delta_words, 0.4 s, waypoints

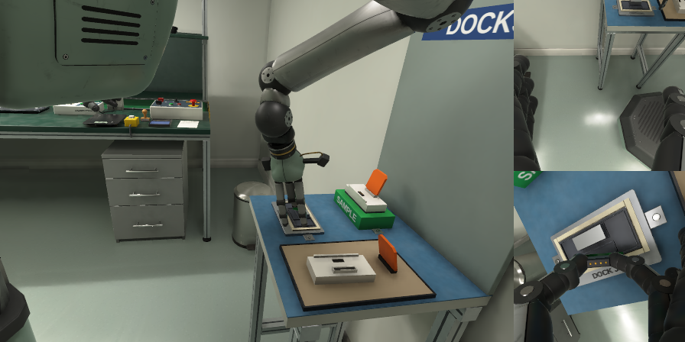R 127 341 642, 36 90 26, -18 34 -92, 18, tips 0 -20 144, 23 81 144, 0 16 146, -23 78 145. L -404 162 792, 83 55 6, 7 0 -100, 126, tips 0 76 145, 23 -74 147, 0 -74 147, -23 -74 147. Base. Camera 425, 3 40 92, 100 -7 0

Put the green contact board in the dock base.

R down 1 away 18 tipnear 12 ccw 11 tipright 5 close 15t500517493i500500500m500473487r500501500 L right 0 tipaway 0 B500500500
